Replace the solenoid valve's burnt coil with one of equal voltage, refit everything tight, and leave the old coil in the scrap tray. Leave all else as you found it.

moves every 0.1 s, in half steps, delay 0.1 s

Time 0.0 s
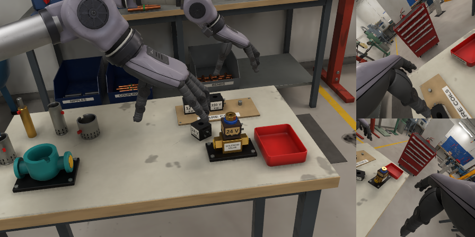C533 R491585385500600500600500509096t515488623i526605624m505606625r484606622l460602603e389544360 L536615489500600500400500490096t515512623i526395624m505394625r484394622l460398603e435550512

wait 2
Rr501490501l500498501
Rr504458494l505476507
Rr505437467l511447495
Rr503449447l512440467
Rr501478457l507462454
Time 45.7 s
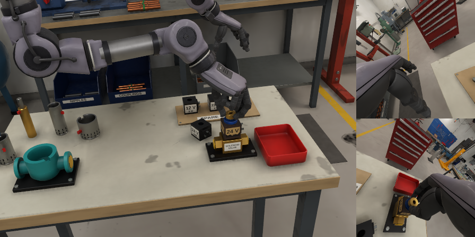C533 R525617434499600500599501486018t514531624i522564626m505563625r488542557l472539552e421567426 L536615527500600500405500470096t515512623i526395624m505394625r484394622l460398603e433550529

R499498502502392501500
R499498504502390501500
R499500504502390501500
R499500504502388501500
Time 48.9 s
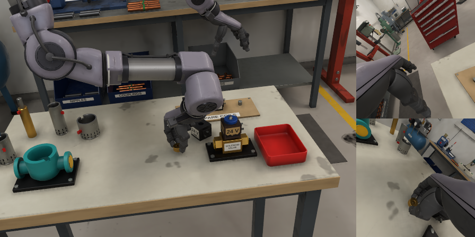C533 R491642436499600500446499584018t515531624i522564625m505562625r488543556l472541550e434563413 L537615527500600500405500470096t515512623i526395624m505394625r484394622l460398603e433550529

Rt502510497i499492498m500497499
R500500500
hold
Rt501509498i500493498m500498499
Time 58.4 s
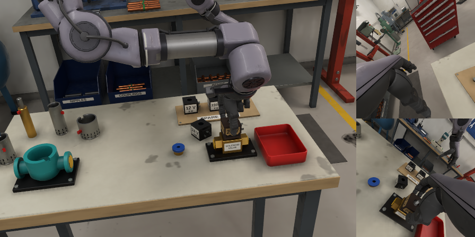C533 R525625434501600500487500599051t515513625i523579625m505580625r489540566l473538559e454555411 L537615527500600500405500470096t515512623i526395624m505394625r484394622l460398603e433550529

Rt501501500i500499500m500499500
Rt501506498i500498499m500499499r500500499l500500499
Rt502515496i500495498m500496498r500500497l500500497
Rt502520495i499491498m500492498
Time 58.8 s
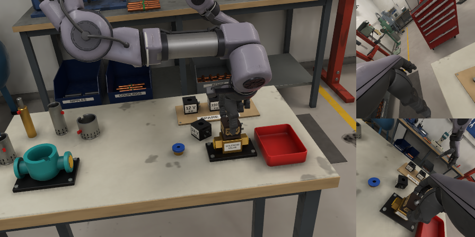C533 R525626434500600500487500599041t515519625i523574625m505574625r489540566l473538559e455555412 L537615527500600500405500470096t515512623i526395624m505394625r484394622l460398603e433550529

R502496501t501518496r500500497
R502492501t501519496i499489498m500490498r500500497l500500498
R499476502l500500498
R500458500r500500497l500500498
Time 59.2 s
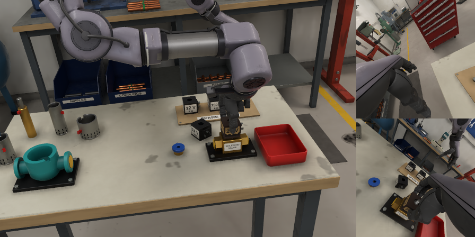C533 R525625434500600500487500599037t515521624i523573625m505573625r489540562l473538556e455555411 L536615527500600500405500470096t515512623i526395624m505394625r484394622l460398603e433550529

R500436500t502521495l500501498
R504424501500502500500r500501497l500501498
R517426499500514500500
R537442496500532500500r500501498l500501498
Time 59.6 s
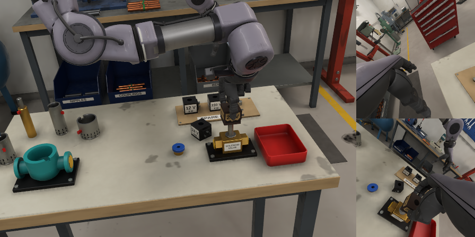C533 R525613434500600500488500599037t515521624i523572625m505572625r489540559l473539553e452555407 L536615527500600500405500470096t515512623i526395624m505394625r484394622l460398603e433550529

R564466495500556500500
R582488496500574500500
R588502496500586500500r500501499l500501499
R585510495501586498500
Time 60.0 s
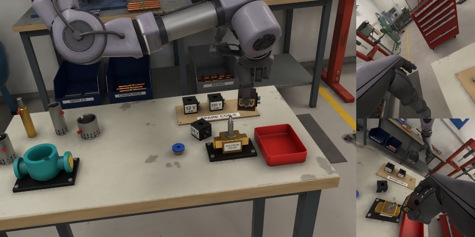C533 R537605433499600499524501597037t515521624i523572625m505572625r488541557l472540551e454553405 L537615527500600500405500470096t515512623i526395624m505394625r484394622l460398603e433550529

R574526494501580498500
R563544497499572498500
R546570498499554498500
R525588499499534498500
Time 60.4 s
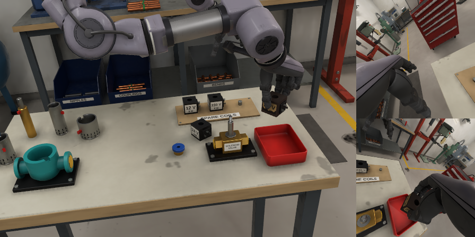C533 R553610432499600500574501568037t515521624i523572625m505573625r488542556l472541551e457554413 L537615527500600500405500470096t515512623i526395624m505394625r484394622l460398603e433550529

R511582499499522498500
R502560501499514498500
R500532500
R500512500498502499500
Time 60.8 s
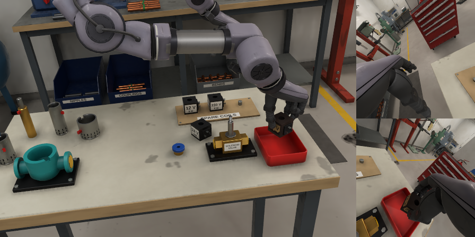C533 R556626432500600501585500553037t515521624i523572625m505573625r488542556l472541551e460554420 L536615527500600500405500470096t515512623i526395624m505394625r484394622l460398603e433550529

hold
hold
R498516499
R498534499
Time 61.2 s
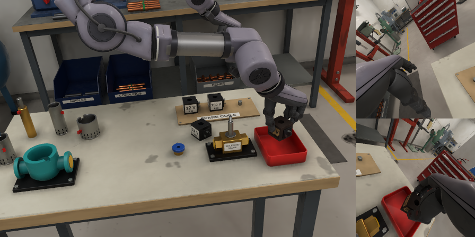C533 R556627432500600500585500552037t515521624i523572625m505573625r488542556l472541551e460554421 L537615527500600500405500470096t515512623i526395624m505394625r484394622l460398603e433550529

R498544499
R500544500
R500534500
R498524499
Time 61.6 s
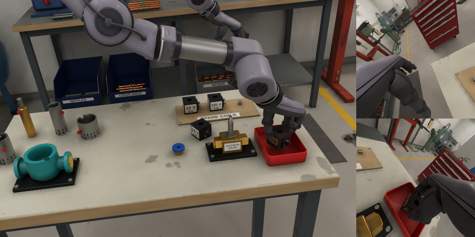C533 R556635432500600500585500552037t515521624i523572625m505573625r488542556l472541551e464551423 L536615527500600500405500470096t515512623i526395624m505394625r484394622l460398603e433550529

hold
R500504500
hold
hold
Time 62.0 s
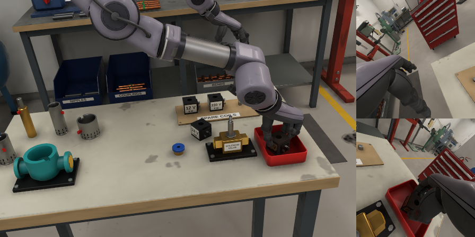C533 R555639432500600500585500552037t515521624i523572625m505572625r488542556l472541551e467549425 L536615527500600500405500470096t515512623i526395624m505394625r484394622l460398603e433550529

Rt502515497i499493499m500493498r500501500
Rt501505499i500498499m500498499r500501500
Rt500499500i500501500m500501500r500499500
Rr500499500
Rt500499500m500501500
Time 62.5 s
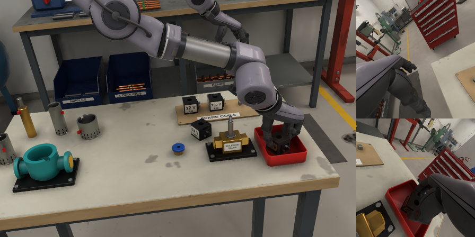C533 R556639432500600500585500552040t515519624i523574625m505574625r488542556l472541551e467549425 L537615527500600500405500470096t515512623i526395624m505394625r484394622l460398603e433550529

Ri500501500m500501500
R500490500t500497500i500503500m500503500
R500476500t500493500i501508500m500506500r500499503l500499502
R500458500t500492500i501509500m500508500r500499505l501498505
R498444499i501506500r500499505l501497505
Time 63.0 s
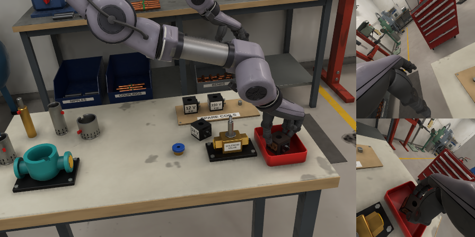C533 R556635432500600500585500552050t515514624i523580625m505579625r488541558l472540552e465551424 L537615527500600500405500470096t515512623i526395624m505394625r484394622l460398603e433550529

R493424502m500504500r500499506l500498505
R481410507r500499505l500499504
R457418521500498500500
R431438532r500500502
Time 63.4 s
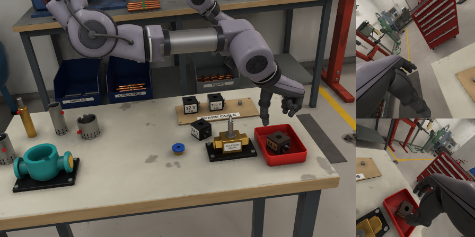C533 R553619433500600499585500552059t515510624i524583625m505584625r489540565l473537558e455556419 L537615527500600500405500470096t515512623i526395624m505394625r484394622l460398603e433550529

R411470541l500500501
R404488546
R399500548502498501500
R400504546
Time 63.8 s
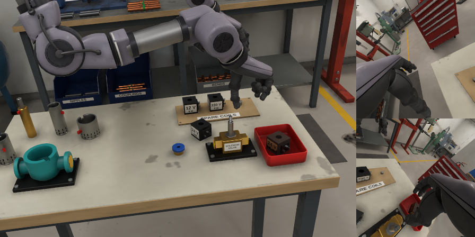C533 R535612442501600499585500553059t515510624i524583625m505584625r489540566l473537559e437563417 L537615527500600500405500470096t515512623i526395624m505394625r484394622l460398603e433550529

R402506545499498502500
R406512544499498502500
R418530539
R436548530502498501500
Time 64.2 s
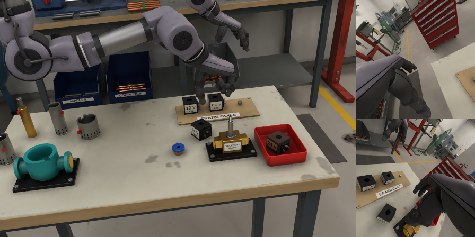C533 R515614451501600499584500554059t515510624i524583625m505584625r489540566l473537559e418567424 L537615527500600500405500470096t515512623i526395624m505394625r484394622l460398603e433550529

R459558520
R476558510499498502500
R493544504
R498532501
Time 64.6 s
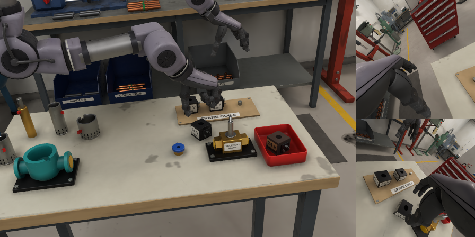C533 R507626455500600499584500555059t515510624i524583625m505584625r489540566l473537559e409567429 L537615527500600500405500470096t515512623i526395624m505394625r484394622l460398603e433550529

R500518500
hold
hold
hold
R501522498501498498500t500504500i500496500m500497500
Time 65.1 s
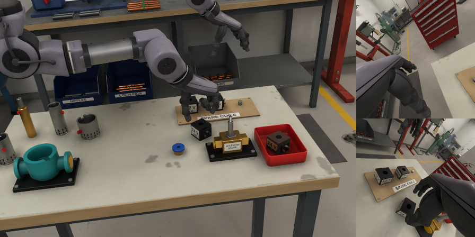C533 R507629455500600500584500555059t515510624i524583625m505584625r489540566l473537559e409567429 L537615527500600500405500470096t515512623i526395624m505394625r484394622l460398603e433550529

R501544498i500498500m500499500
R501552498500498500500t501511500i500495500m500496500r500500498l500500499
R502546501t500501500i500499500m500498500r500500501l500501500
R502528501t500505500i500497500m500497500r500501500
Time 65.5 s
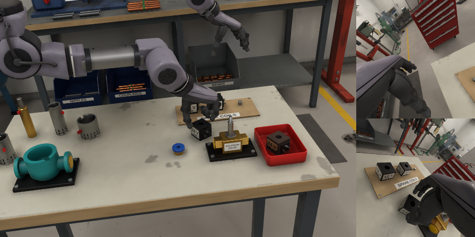C533 R507636454500600500583500556052t515515624i524581625m505582625r489540566l473537559e410567429 L536615527500600500405500470096t515512623i526395624m505394625r484394622l460398603e433550529

Rt500497500i500501500m500499500r500500501l500500501
hold
hold
Rt500504500i500496500m500497500
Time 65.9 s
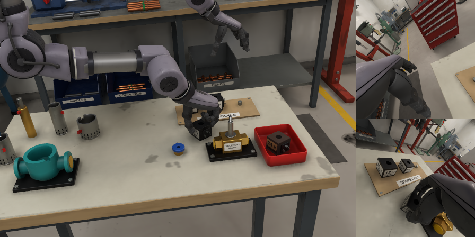C533 R507640454500600500583500556049t515516624i523580625m505580625r489540566l473538560e412567429 L537615527500600500405500470096t515512623i526395624m505394625r484394622l460398603e433550529

R498500499t500508500i499492500m500493500
Rt500510500i499490500m500491500
Rt500504500i500496500m500495500
Ri500499500m500499500l500500499
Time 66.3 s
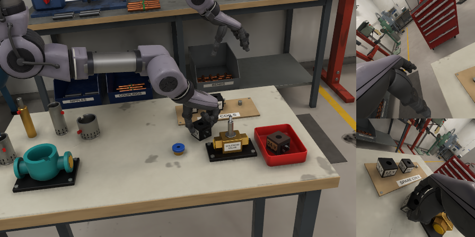C533 R507640454500600500583500556039t515520624i523574625m505574625r489540566l473538560e411567429 L537615527500600500405500470096t515512623i526395624m505394625r484394622l460398603e433550529

Rt501512497i500497499m500497498r500500498l500500498
Rt502520495i499492498m500493497r500500497l500500497
Rt502521495i499491498m500491497r500500497
R502498501i499489498m500489497r500500497l500500498
R502492501r500500497l500500498
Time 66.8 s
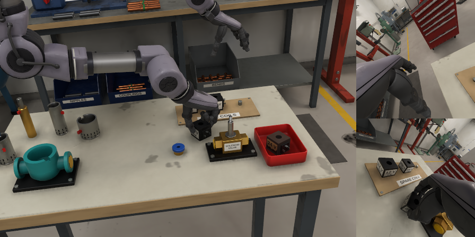C533 R507640454500600500583500556037t515522624i523574625m505574625r489540563l473538557e411567429 L537615527500600500405500470096t515512623i526395624m505394625r484394622l460398603e433550529

R500476500t501520495i499489498r500500497l500500498
R500460500r500500497l500500498
R500444500
R502432501502498501500r500501497l500501498
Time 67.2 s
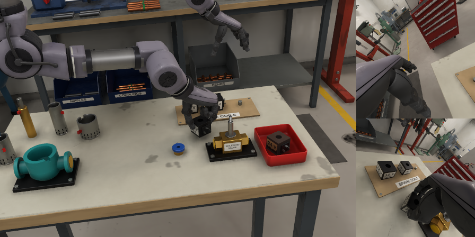C533 R506635454500600500583500556037t515522624i523573625m505574625r489540560l473538555e410567429 L536615527500600500405500470096t515512623i526395624m505394625r484394622l460398603e433550529

R502420499502490501500
R506414493500480500500
R516416482500466500500t502520495r500501499l500501498
R527420470500452500500
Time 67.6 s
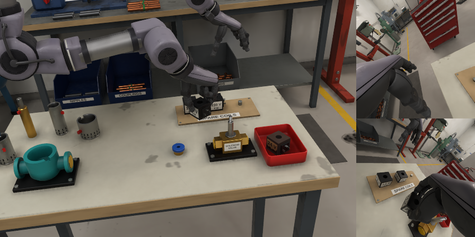C533 R507620454500600500579500561037t515522624i523573625m505574625r488541557l473538553e410567426 L536615527500600500405500470096t515512623i526395624m505394625r484394622l460398603e433550529

R536444460500434500500
R541470458500422500500
R548486449499414502500
R553492444500416500500
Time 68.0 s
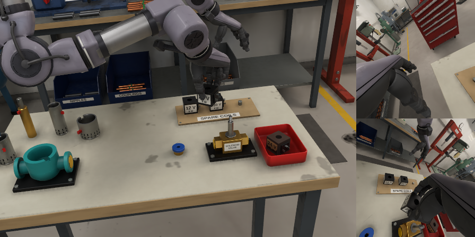C533 R513608447501600500545500589037t515522624i523573625m505574625r488542556l472539551e426564408 L536615527500600500405500470096t515512623i526395624m505394625r484394622l460398603e433550529

R548496447502422501500
R539500457502434501500
R527508472502458501500
R517516484500480500500
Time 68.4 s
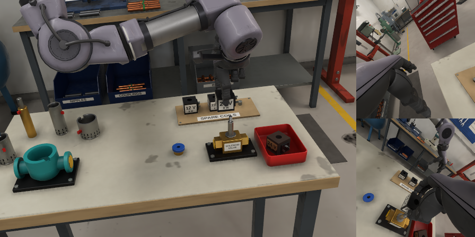C533 R522607437500600500491500600037t515522624i523573625m505574625r488542556l472539551e448556404 L537615527500600500405500470096t515512623i526395624m505394625r484394622l460398603e433550529

R506514493
R502504499
hold
hold
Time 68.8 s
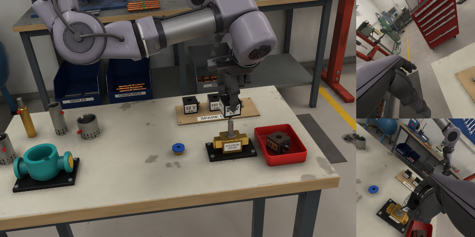C533 R525610435500600501482499598037t515522624i523573625m505574625r488542556l472539551e453555406 L537615527500600500405500470096t515512623i526395624m505394625r484394622l460398603e433550529

R499512496t503521495r500501499l500501499
R500526494498500501500
R499534496
R500536500
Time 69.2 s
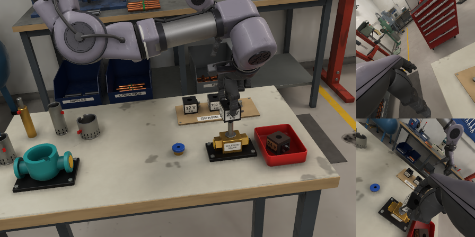C533 R525613434500600500482500598037t515522624i523573625m505574625r488543555l472540550e453555407 L536615527500600500405500470096t515512623i526395624m505394625r484394622l460398603e433550529

R500544500
R500550500
R498544501
R498528499
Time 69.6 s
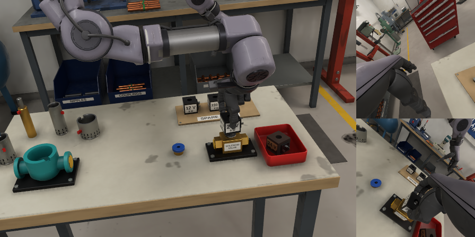C533 R525623434500600500483500598037t515522624i523573625m505573625r488543555l472540550e455555411 L537615527500600500405500470096t515512623i526395624m505394625r484394622l460398603e433550529

R498514499
hold
hold
R498502499500498500500t502516497i499492499m500492499
Rt501505499i500497499m500497499
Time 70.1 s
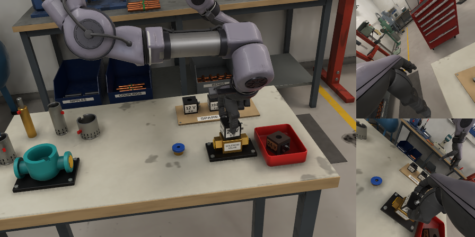C533 R525626434500600500482500598037t515522624i523573625m505573625r488543555l472540550e456555412 L537615527500600500405500470096t515512623i526395624m505394625r484394622l460398603e433550529

Rt500499500i500501500m500501500
R500502500
Ri500501500m500501500
R500498500t500499500i500501500m500501500
R500488500t500497500i500503500m500503500
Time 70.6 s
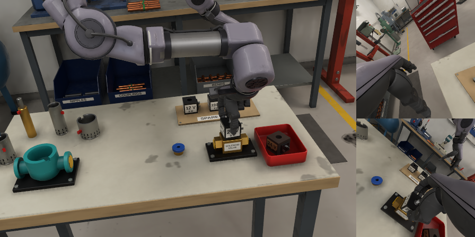C533 R525626434500600500482500598041t515520624i523575625m505575625r488543555l472540550e456554413 L537615527500600500405500470096t515512623i526395624m505394625r484394622l460398603e433550529

R500476500t500492500i501506500m500507500r500499503l500499503
R500462500t500491500i501508500m500508500r500499505l501498505
R496454499t500494500i500505500m500505500r500499506l501498506
R471454500500498500500r500499506l500499505
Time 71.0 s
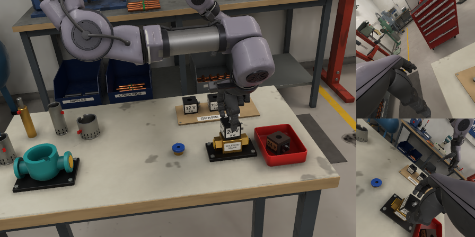C533 R525621434500600500482500598053t515513624i524581625m505581625r488542558l473539553e455555411 L537615527500600500405500470096t515512623i526395624m505394625r484394622l460398603e433550529

R441460504500494500500r500499505l500499504
R413478505502492501500r500499504
R405496504502490501500
R401510503501488502500l500500501
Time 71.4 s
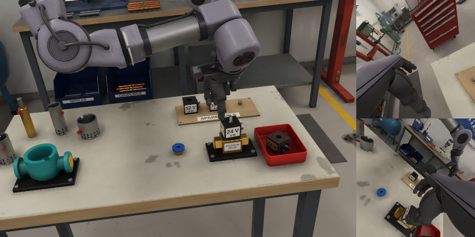C533 R514613434501600499478501598058t515510624i524583625m505583625r489541565l473537559e443558403 L536615527500600500405500470096t515512623i526395624m505394625r484394622l460398603e433550529

R405522504501488502500
R420544504500490500500
R441566504500494500500
R468574503
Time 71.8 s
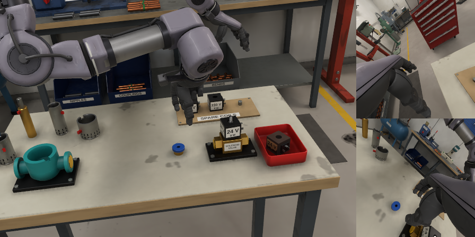C533 R495618435500600500471501596058t515510624i524583625m505583625r489540566l473537560e427560398 L537615527500600500405500470096t515512623i526395624m505394625r484394622l460398603e433550529

R489564501500498500500
R498550499500498500500
R500536500500498500500
R500518500
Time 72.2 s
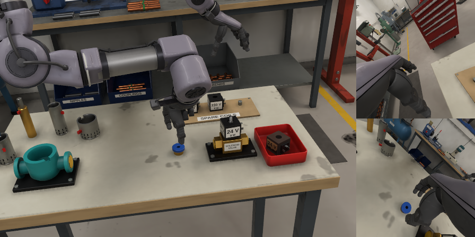C533 R490631435500600500469500595058t515510624i524583625m505583625r489540566l473537560e425562403 L537615527500600500405500470096t515512623i526395624m505394625r484394622l460398603e433550529

hold
hold
R500516500t500502500i500498500m500499500
R501534502t500505500i499495500m500495500
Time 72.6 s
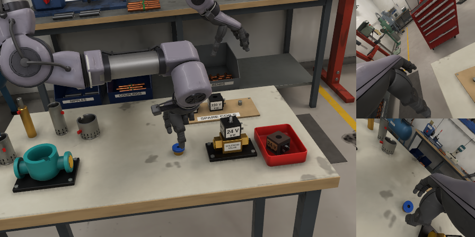C533 R490634436500600500468500595058t515510624i524583625m505583625r489540566l473537560e425563404 L537615527500600500405500470096t515512623i526395624m505394625r484394622l460398603e433550529

R501540502t500505500
R502536501t500505500i500495500m500495500
R499522498t500504500i500495500m500495500
R500506500t500504500m500495500
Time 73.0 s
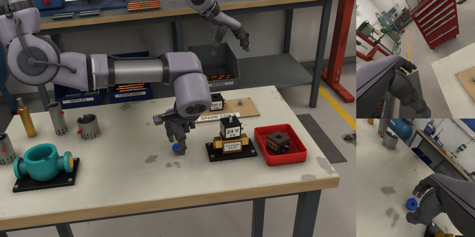C533 R491641436500600500468500595048t515515624i523578625m505578625r489540566l473537560e428563408 L537615527500600500405500470096t515512623i526395624m505394625r484394622l460398603e433550529

Rt500504500i500496500m500496500
Rt500504500i500496500m500496500
Rt500504500i500496500m500496500
Rt500504500i500496500m500496500
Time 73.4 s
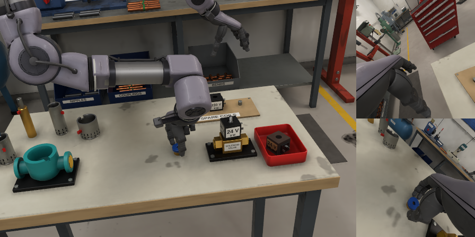C533 R491642436500600500468500595038t515520624i523572625m505573625r489540566l473537560e428564408 L537615527500600500405500470096t515512623i526395624m505394625r484394622l460398603e433550529

Rt500504500i500496500m500496500
Rt500504500i500496500m500496500
Rt500501500i500499500m500496500
Rm500501500
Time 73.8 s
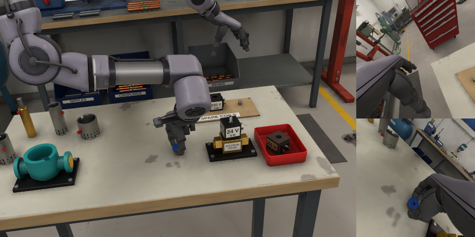C533 R491642436500600500468500595030t515523625i522568625m505568625r489540566l473537560e428564408 L537615527500600500405500470096t515512623i526395624m505394625r484394622l460398603e433550529

Rt501506499i500498500m500499500l500500499
Rt501511498i500496499m500497499r500500497l500500498
Ri500495499m500495499l500500497
Rt501510498i500494499m500494498r500500497
Rt501510498r500500497l500500498
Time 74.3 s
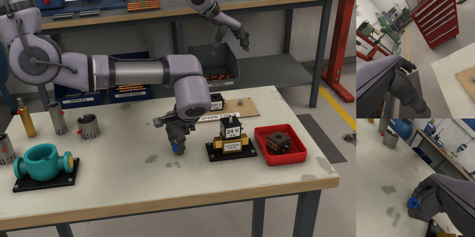C533 R491642436500600500468500595028t515525624i522568625m505567625r489540564l473537558e428564408 L537615527500600500405500470096t515512623i526395624m505394625r484394622l460398603e433550529

R500494500l500500498
R500476500t501511497r500500497l500500498
R500452500i500494498r500501497l500500498
R501426498500498500500l500501498
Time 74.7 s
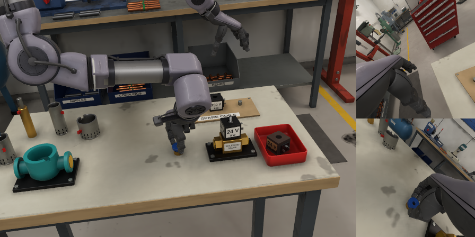C533 R491640436500600500468500595027t515525624i522568626m505567625r489540560l473537555e427563407 L537615527500600500405500470096t515512623i526395624m505394625r484394622l460398603e433550529

R504410499r500501497l500501498
R519404499
R537414500501496502500
R567434498502492501500r500501499l500501499
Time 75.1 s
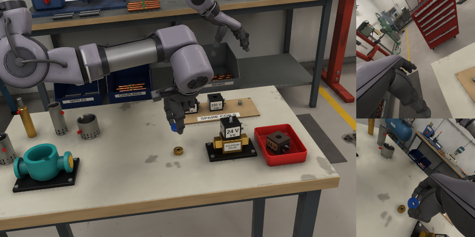C533 R492623436500600500468501595027t515525624i522567625m505567625r488542557l473538553e425561400 L536615527500600500405500470096t515512623i526395624m505394625r484394622l460398603e433550529

R586460497500490500500
R597482496500490500500
R599494497500490500500t500511498l500501499
R590500496500492500500
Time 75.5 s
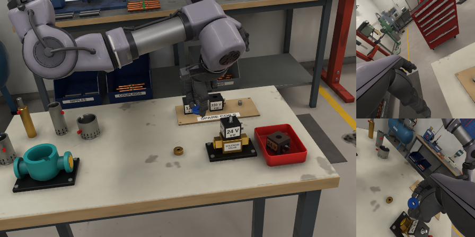C533 R508613435500600500462500592027t515525624i522567625m505567625r488543556l472539552e442558404 L536615527500600500405500470096t515512623i526395624m505394625r484394622l460398603e433550529

R571502497500494500500
R548512499498496499500
R525516501
R506512500
